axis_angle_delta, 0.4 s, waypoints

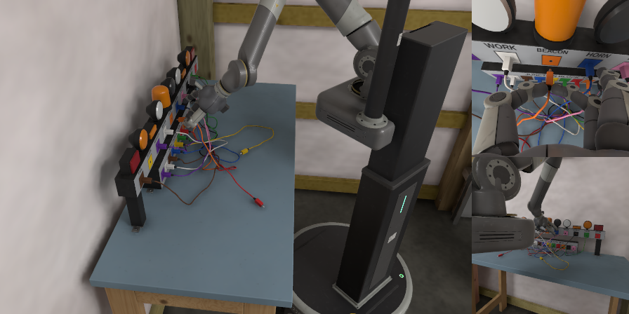R 459 481 1020, 55 46 -70, 69 -72 7, 5, tips 0 -17 159, 30 94 177, 0 12 161, -30 95 176. Base. Camera -620 1118 1778, 63 -50 -60, -62 -78 0

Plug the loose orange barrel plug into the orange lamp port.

position: 0.1 0.2 -0.1; rotation: 0.08 -0.11 -0.99 1.0; gripper: 0.0; thumb: 0.0 0.6 -0.4; index: 0.0 -0.1 0.0; middle: 0.0 -0.9 -0.5; ring: 0.0 -0.1 0.1
base: 0.0 0.0 0.0
